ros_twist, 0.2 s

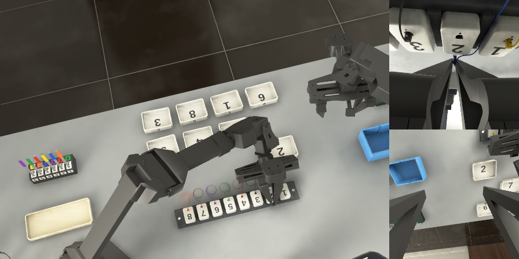R 323 -140 252, 2 0 -100, -1 100 0, 66. L 202 9 37, -70 -11 -70, 15 -99 0, 3. Camera -187 139 1228, 46 3 -89, -8 -99 -8

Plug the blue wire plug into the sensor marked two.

right_twist: {linear: {x: 0.000, y: 0.000, z: 0.000}, angular: {x: 0.00, y: 0.00, z: 0.00}}
right_gripper: {position: 0.066}
left_twist: {linear: {x: 0.014, y: 0.004, z: -0.001}, angular: {x: 0.00, y: 0.00, z: 0.00}}
left_gripper: {position: 0.002}
